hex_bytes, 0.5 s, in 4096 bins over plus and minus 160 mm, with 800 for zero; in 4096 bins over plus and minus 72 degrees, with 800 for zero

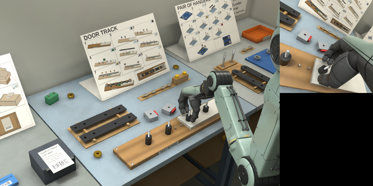R 229 898 1146, 0 100 0, -40 0 92, 41, tips 20 26 149, 31 86 150, 8 86 150, -13 48 79. Base. Camera 1812, 2 57 82, 100 -4 0

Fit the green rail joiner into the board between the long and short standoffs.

B9997F5D480680177EA22800800800800800800800800800800800800800800800
